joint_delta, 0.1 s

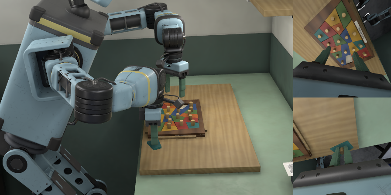R joints 121 72 -104 137 -95 83 -111, 346 -297 92, -1 0 -100, -7 -100 0, 13. L joints 122 14 -94 102 94 -86 -54, 435 -1 142, 0 -1 -100, -63 78 -1, 69. Torso joints 407. Base. Camera 324 -1715 799, 0 93 -37, 100 -2 -6

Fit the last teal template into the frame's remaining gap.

R494408516484509499620494 L510546490477506501431500 T497 B500500500
